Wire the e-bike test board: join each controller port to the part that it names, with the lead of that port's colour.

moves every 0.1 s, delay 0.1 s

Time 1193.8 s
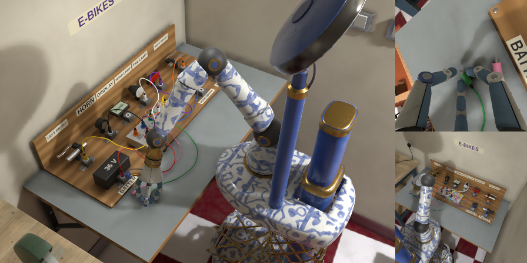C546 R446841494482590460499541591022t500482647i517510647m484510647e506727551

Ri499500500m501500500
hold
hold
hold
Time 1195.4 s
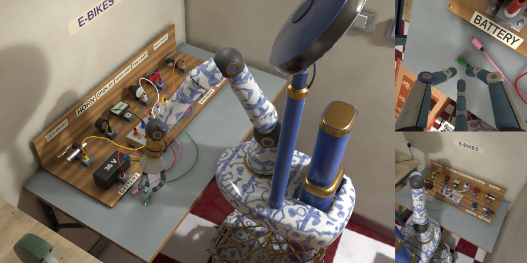C546 R450829500485596476556528578021t500482647i516509646m484509646e519717536

R500500501501500500500
hold
hold
R499487502500493500500
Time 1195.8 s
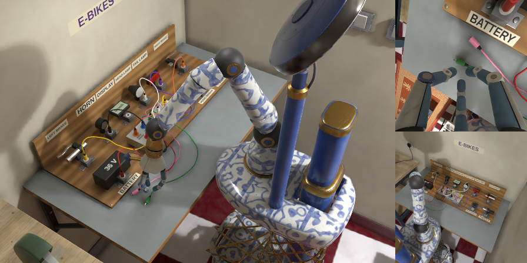C546 R450829500485596477556527578021t500482647i516509646m484509646e519717536

R497478504500486500500
R496495504500486500500
R496516502500489500500
R498517500
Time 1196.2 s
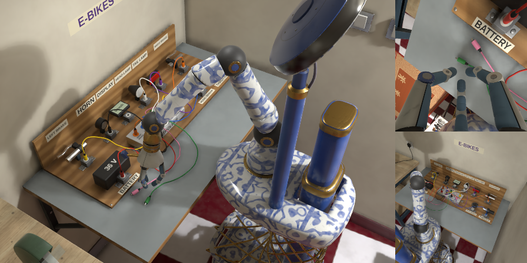C546 R449826501489596475542527587021t500482647i516509646m484509646e517718539

hold
R501500500
hold
R500501500
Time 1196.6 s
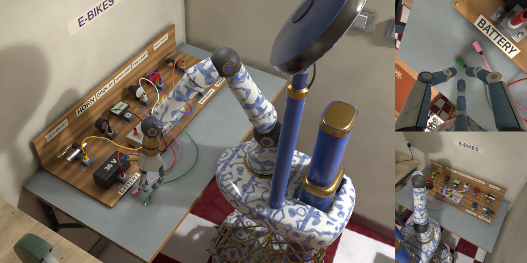C546 R449829501490596475539527588021t500482647i516509646m484509646e516718539

R499507497
R499513495
R498518494500499500500e486509503
R499520495e485510503
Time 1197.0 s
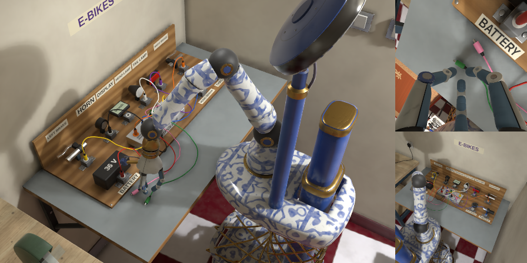C546 R448833500490596475539527588021t500482647i516509646m484509646e512721539

R499518497e488508500
R500514498
R500510499
R500508500
